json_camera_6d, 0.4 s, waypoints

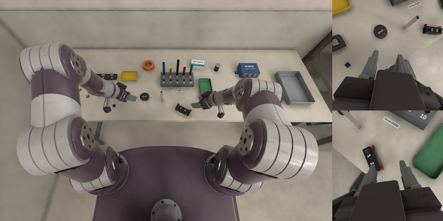R 176 -47 863, -45 6 89, 70 -59 39, 56. L -186 -74 800, 38 10 92, 80 47 -38, 44. Camera 827, 0 -47 -88
{"right": {"position": [0.176, -0.047, 0.863], "rotation": [-0.552, -0.802, -0.227, 0.701, -0.594, 0.394], "gripper": 0.056}, "left": {"position": [-0.186, -0.074, 0.800], "rotation": [0.470, -0.877, -0.104, 0.796, 0.472, -0.380], "gripper": 0.044}}

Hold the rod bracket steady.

{"right": {"position": [0.130, -0.029, 0.848], "rotation": [-0.599, -0.664, -0.448, 0.532, -0.747, 0.397], "gripper": 0.056}, "left": {"position": [-0.132, -0.089, 0.813], "rotation": [0.536, -0.785, -0.309, 0.667, 0.619, -0.415], "gripper": 0.044}}
